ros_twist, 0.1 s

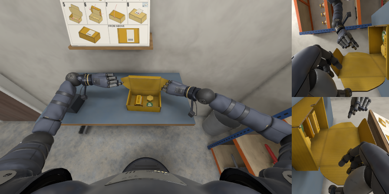R 545 -134 978, 76 16 -63, 2 96 27, 28, tips 15 17 124, 15 76 126, 6 44 74, -10 40 66, -21 39 59. L 562 164 1024, 60 -68 -41, 61 73 -32, 28, tips 14 -17 124, 15 -76 125, 6 -43 74, -10 -40 66, -22 -39 60. Base. Head 0 52. Camera 125 0 1433, 62 0 -79, 0 -100 0

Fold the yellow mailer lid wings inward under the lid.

right_twist: {linear: {x: 0.023, y: -0.020, z: 0.008}, angular: {x: -0.23, y: -0.30, z: 0.40}}
right_gripper: {position: 0.028}
right_thumb: {thumb_x: 0.000, thumb_y: 0.000, thumb_z: 0.000}
right_index: {index_x: 0.000, index_y: 0.000, index_z: 0.000}
right_middle: {middle_x: 0.000, middle_y: 0.000, middle_z: 0.000}
right_ring: {ring_x: 0.000, ring_y: 0.000, ring_z: 0.000}
right_little: {little_x: 0.000, little_y: 0.000, little_z: 0.000}
left_twist: {linear: {x: 0.020, y: 0.001, z: -0.030}, angular: {x: 0.28, y: -0.19, z: 0.07}}
left_gripper: {position: 0.027}
left_thumb: {thumb_x: 0.000, thumb_y: 0.000, thumb_z: 0.000}
left_index: {index_x: 0.000, index_y: 0.000, index_z: 0.000}
left_middle: {middle_x: 0.000, middle_y: 0.000, middle_z: 0.000}
left_ring: {ring_x: 0.000, ring_y: 0.000, ring_z: 0.000}
left_little: {little_x: 0.000, little_y: 0.000, little_z: 0.000}
cmd_vel: {linear: {x: 0.000, y: 0.000}, angular: {z: 0.00}}
head: {pan: 0.00, tilt: 0.00}
